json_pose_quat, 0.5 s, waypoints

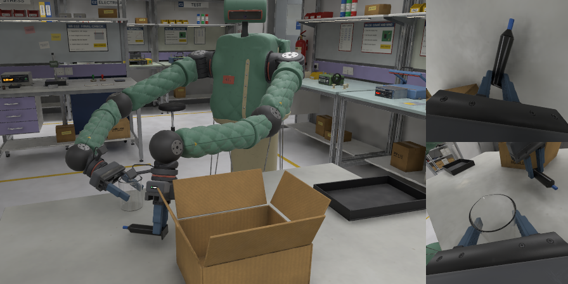R 1024 5 912, -7 90 -42, 100 8 0, 69. L 1163 194 903, 33 7 -94, -93 -16 -34, 22. Camera 1867 680 1379, -87 -41 -28, -43 90 0
{"right": {"position": [1.024, 0.005, 0.912], "rotation": [0.394, -0.571, -0.622, -0.364], "gripper": 0.069}, "left": {"position": [1.163, 0.194, 0.903], "rotation": [0.137, -0.755, 0.633, -0.105], "gripper": 0.022}}

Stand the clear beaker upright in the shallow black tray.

{"right": {"position": [1.024, 0.004, 0.912], "rotation": [0.393, -0.571, -0.622, -0.364], "gripper": 0.065}, "left": {"position": [1.131, 0.103, 0.994], "rotation": [0.215, -0.574, 0.790, -0.001], "gripper": 0.000}}
